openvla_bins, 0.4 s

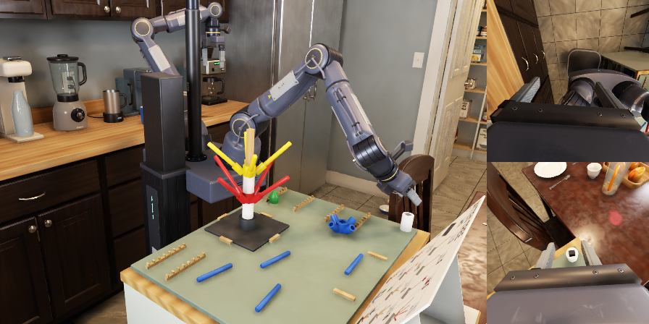R 480 100 1135, 66 57 49, 36 32 -87, 52. L -135 -438 1748, -2 94 33, 66 26 -70, 110. Base. Camera 580, 2 -94 -33

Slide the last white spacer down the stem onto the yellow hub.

134 141 129 132 131 117 120 128 128 128 128 128 128 255 128 128 128
